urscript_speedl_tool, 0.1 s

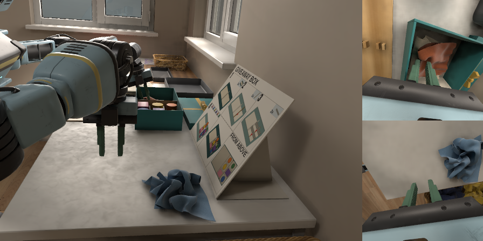R -135 317 624, 0 100 1, 99 0 14, 29. L -128 395 1292, 31 95 4, 94 -31 14, 16. Base. Camera 444, 3 35 94, 100 -7 0

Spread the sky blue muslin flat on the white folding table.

speedl(in_tool([0.000, 0.000, 0.000, 0.00, 0.00, 0.00]), a=5) # right
rq_move(188) # right
speedl(in_tool([-0.002, 0.013, -0.019, 0.13, 0.01, 0.01]), a=5) # left
rq_move(218) # left
set_base([0.000, 0.000, 0.00])
